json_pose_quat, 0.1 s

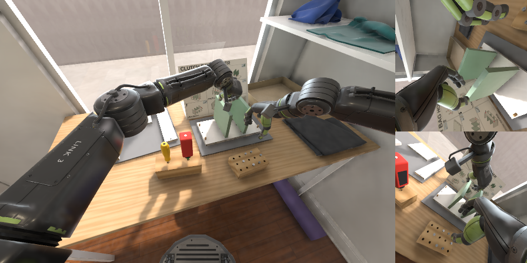R 465 -205 233, 0 2 -100, 93 36 1, 56, tips 15 11 125, 23 82 125, 6 82 125, -10 40 66, -21 39 59. L 660 -127 226, 55 22 -81, -27 96 7, 30, tips 15 -24 125, 24 -69 125, 6 -69 125, -10 -40 66, -22 -39 60. Base. Head 0 47. Camera 103 -2 610, 68 0 -74, 0 -100 0
{"right": {"position": [0.465, -0.205, 0.233], "rotation": [0.006, -0.566, -0.824, -0.010], "gripper": 0.056, "thumb": [0.015, 0.011, 0.125], "index": [0.023, 0.082, 0.125], "middle": [0.006, 0.082, 0.125], "ring": [-0.010, 0.040, 0.066], "little": [-0.021, 0.039, 0.059]}, "left": {"position": [0.660, -0.127, 0.226], "rotation": [0.299, -0.120, 0.944, 0.076], "gripper": 0.030, "thumb": [0.015, -0.024, 0.125], "index": [0.024, -0.069, 0.125], "middle": [0.006, -0.069, 0.125], "ring": [-0.010, -0.040, 0.066], "little": [-0.022, -0.039, 0.060]}, "base": [0.000, 0.000, 0.000], "head": [0.001, 0.823]}

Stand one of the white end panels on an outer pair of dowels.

{"right": {"position": [0.493, -0.215, 0.255], "rotation": [0.014, -0.540, -0.841, -0.036], "thumb": [0.015, 0.010, 0.124], "little": [-0.021, 0.040, 0.059]}, "left": {"position": [0.661, -0.128, 0.238], "rotation": [0.298, -0.120, 0.944, 0.077], "little": [-0.021, -0.039, 0.060]}, "head": [-0.001, 0.822]}
